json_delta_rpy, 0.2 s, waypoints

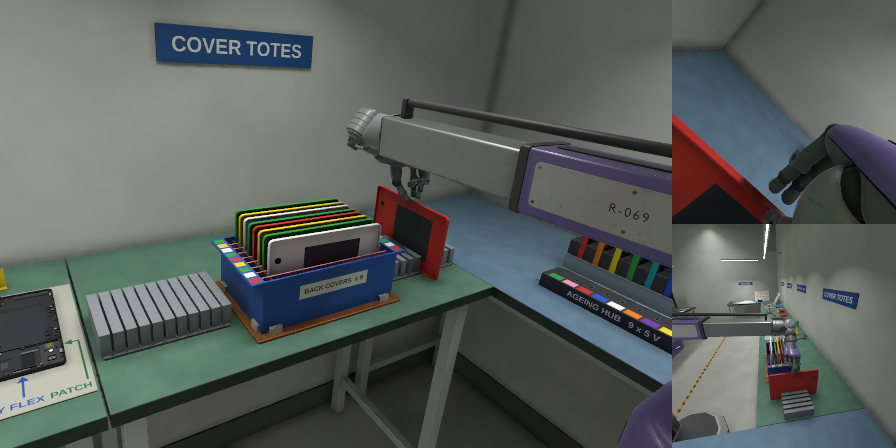R 820 -199 184, -13 -23 -96, -2 -97 24, 14, tips 14 34 122, 23 62 123, 6 62 123, -9 31 78, -18 32 70. Base. Camera 51 597 539, 74 -55 -38, -57 -82 9

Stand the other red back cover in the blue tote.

{"arm": {"position": {"x": 1.6, "y": -1.1, "z": -8.0}, "rotation": {"roll": 0.4, "pitch": 0.1, "yaw": 0.3}, "grip": 0.14, "thumb": {"thumb_x": 0.5, "thumb_y": 0.9, "thumb_z": 0.0}, "index": {"index_x": 0.0, "index_y": 0.5, "index_z": 0.0}, "middle": {"middle_x": 0.0, "middle_y": -0.9, "middle_z": -0.1}, "ring": {"ring_x": 0.0, "ring_y": -0.2, "ring_z": -0.9}, "little": {"little_x": 0.4, "little_y": 0.5, "little_z": 1.0}}, "base": {"forward": 0.0, "left": -0.2, "turn_left": 0.0}}
